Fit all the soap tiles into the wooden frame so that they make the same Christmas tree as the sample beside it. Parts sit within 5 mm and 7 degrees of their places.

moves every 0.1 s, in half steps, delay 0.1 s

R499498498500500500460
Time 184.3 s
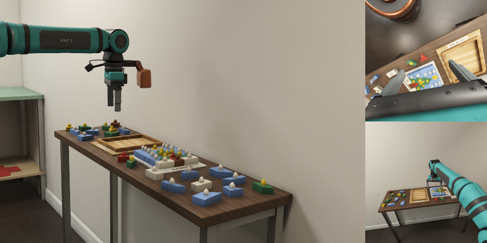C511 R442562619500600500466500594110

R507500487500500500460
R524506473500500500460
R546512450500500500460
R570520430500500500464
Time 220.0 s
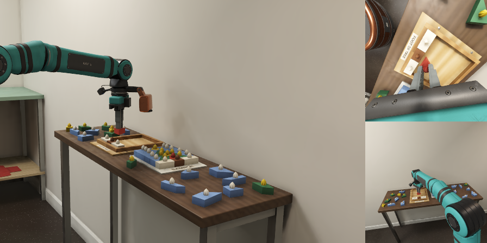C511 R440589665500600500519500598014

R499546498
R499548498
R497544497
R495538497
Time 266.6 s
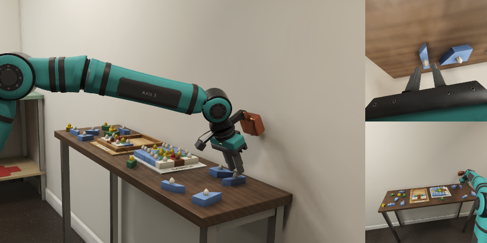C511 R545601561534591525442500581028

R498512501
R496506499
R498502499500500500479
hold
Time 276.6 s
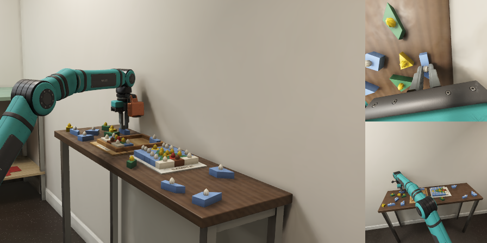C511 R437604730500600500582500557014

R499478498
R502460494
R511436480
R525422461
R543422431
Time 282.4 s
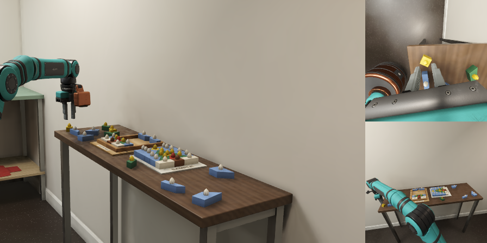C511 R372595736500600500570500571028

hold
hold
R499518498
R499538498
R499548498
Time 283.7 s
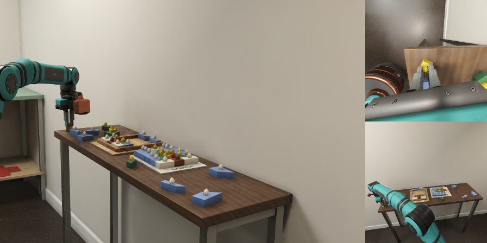C511 R372604736500600501571500571014

R499494498
R499480498
R501460496
R518436486
R540422475500504500500
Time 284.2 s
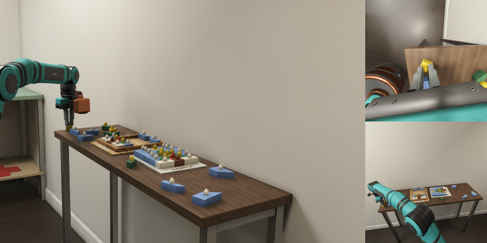C511 R372602736500600500571500571014

R571422457500506500500
R596432443500510500500
R618450430500512500500
R628466422500512500500
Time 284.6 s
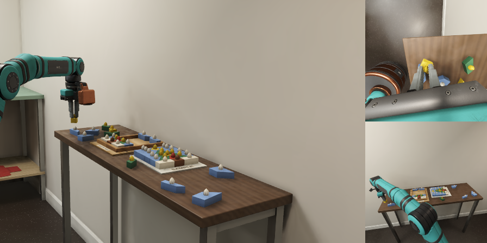C511 R383590730500600500573500568014

R636480418500512500500
R637486418501512498500
R638490417501514498500
R638492417501514498500
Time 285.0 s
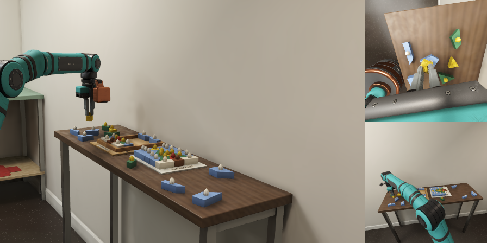C511 R404587718499600501577500564014

R638494417499514498500
R638496417498514499500
R638498417500512500500
R637502418500512500500
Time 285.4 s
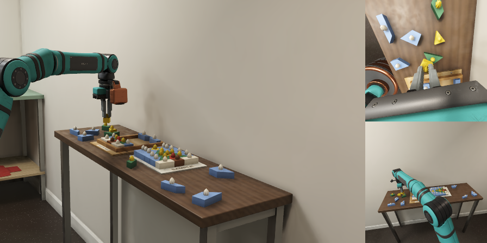C511 R426586706499600500582500558014

R638504417501512498500
R637506418501514498500
R633508419501514498500
R626508424500512500500
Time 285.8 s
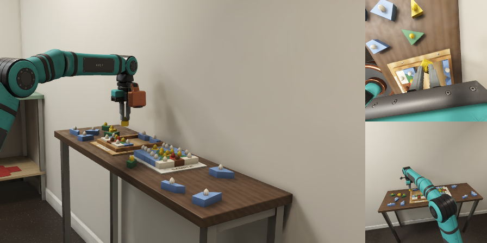C511 R447588693499600501585500552014

R606506435498510499500
R584504448498508499500
R552500466
hold
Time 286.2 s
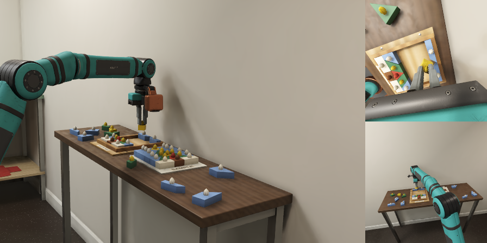C511 R464589684499600500588501547014

hold
hold
hold
R499518498501500498500
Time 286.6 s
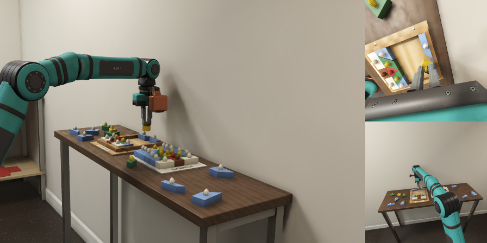C511 R466589683500600500589500547014

R499536498
R498550499502498499500
R498550499
R501544498
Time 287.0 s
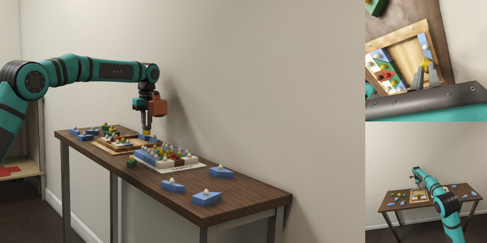C511 R466595683500600500588500547014

R501536498
R502526501
R504514501
hold
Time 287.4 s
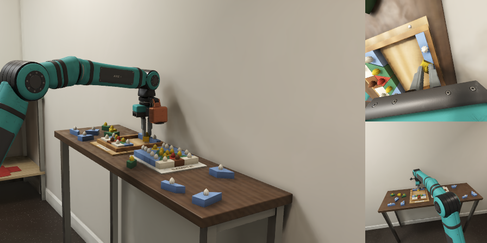C511 R467601683500600501588499547014

hold
hold
hold
R498498499500500500510
R498498499500500500507
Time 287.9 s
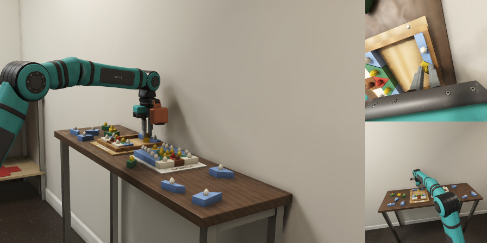C511 R467601683500600501588499547017

hold
R499496498
R499486496
R501468496
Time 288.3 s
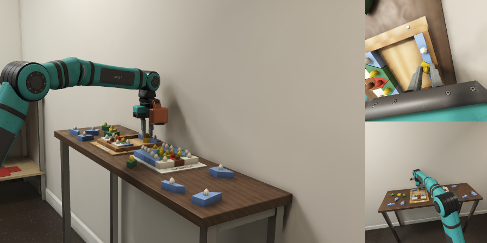C511 R467601683500600501588500547021

R502456484
R506456462500498500500
R511466428500496500507
R520474394500492500500
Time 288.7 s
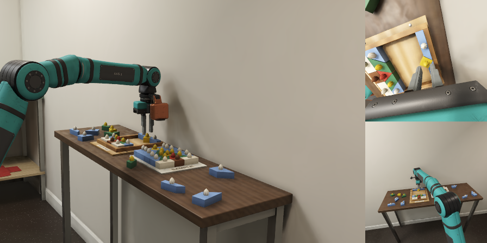C511 R468596679500600501588500548028

R526480364500490500500
R528484346500488500500
R529486336498488499500
R530486332498486499500
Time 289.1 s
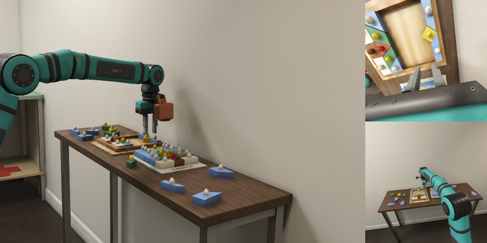C511 R472593657500600501585500553028

R531488330499486498500
R531490330500486500500
R529492330500488500500
R529494330498488499500
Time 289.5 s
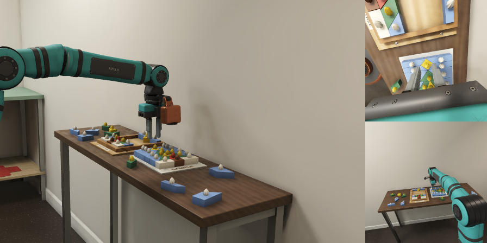C511 R478592632500600501581499559028

R531496330498488499500
R531496328499486498500
R531498328498486499500
R531500328498486499500
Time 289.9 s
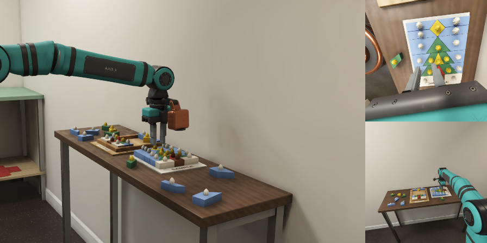C511 R483592605500600501576499565028

R531500330498486499500
R531502330498488499500
R531504330498488499500
R531504330498488499500
